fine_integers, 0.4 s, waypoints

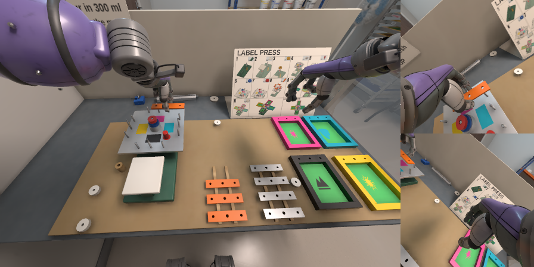R 480 -302 228, 0 0 -100, 97 25 0, 39, tips 15 20 124, 24 74 125, 6 73 125, -10 40 66. L 548 92 182, -1 0 -100, -100 0 1, 21, tips 15 -29 124, 24 -65 125, 7 -65 125, -10 -42 56. Base. Head -2 50. Camera 177 -3 463, 65 -3 -76, -4 -100 0
47955,-30172,22771,-19170,-24848,51,3907,1505,1959,12439,2355,7387,12512,604,7344,12533,-996,4015,6612,54754,9205,18170,22191,-22213,-93,2069,1510,-2947,12411,2383,-6513,12525,669,-6517,12484,-974,-4220,5614,0,0,0,-436,8679

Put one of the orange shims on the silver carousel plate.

47984,-30149,22761,-19171,-24848,66,3911,1519,1938,12441,2377,7320,12534,601,7363,12539,-996,4043,6651,59917,14500,17218,22222,-22222,-64,590,1697,-5021,11747,2256,-5588,12270,606,-5592,12151,-969,-4139,5661,-13,-17,0,-446,8678
